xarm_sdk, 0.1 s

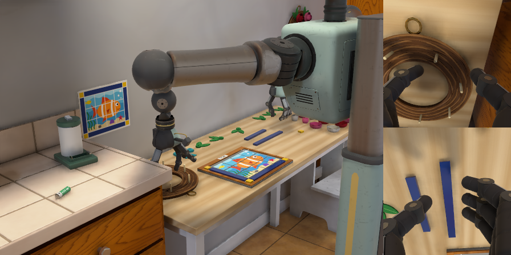R 522 -355 815, 1 0 -100, -99 -11 -1, 38, tips 0 -29 145, 23 27 147, 0 27 146, -23 27 146. L 379 385 821, 1 -1 -100, -12 99 -2, 60, tips 0 39 145, 23 -101 131, 0 -38 147, -23 -102 129. Base. Camera -686 1192 1410, 72 -62 -32, -66 -75 -3
right.set_servo_cartesian([522.3, -354.9, 815.1, -179.4, 0.2, -83.7])
right.set_gripper_position(254)
right.move_thumb(0.0, -28.8, 144.6)
right.move_index(23.0, 26.9, 146.6)
right.move_middle(0.0, 26.6, 146.3)
right.move_ring(-23.0, 26.6, 146.4)
left.set_servo_cartesian([379.5, 384.6, 821.2, -179.1, 0.4, -173.4])
left.set_gripper_position(404)
left.move_thumb(0.0, 39.5, 145.3)
left.move_index(23.0, -100.7, 130.9)
left.move_middle(0.0, -38.2, 146.6)
left.move_ring(-23.0, -102.1, 129.2)
base.move(0.0, 0.0, 0.0)

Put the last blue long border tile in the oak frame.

right.set_servo_cartesian([521.5, -348.7, 807.1, -179.4, 0.1, -83.7])
right.set_gripper_position(131)
right.move_thumb(0.0, -18.2, 144.6)
right.move_index(23.0, 15.7, 146.6)
right.move_middle(0.0, 16.0, 146.3)
right.move_ring(-23.0, 15.9, 146.4)
left.set_servo_cartesian([379.6, 384.5, 821.2, -179.0, 0.4, -173.4])
left.set_gripper_position(403)
left.move_thumb(0.0, 40.1, 145.4)
left.move_index(23.0, -103.4, 128.3)
left.move_middle(0.0, -37.8, 146.6)
left.move_ring(-23.0, -102.2, 129.1)
base.move(-0.1, -0.1, 0.0)
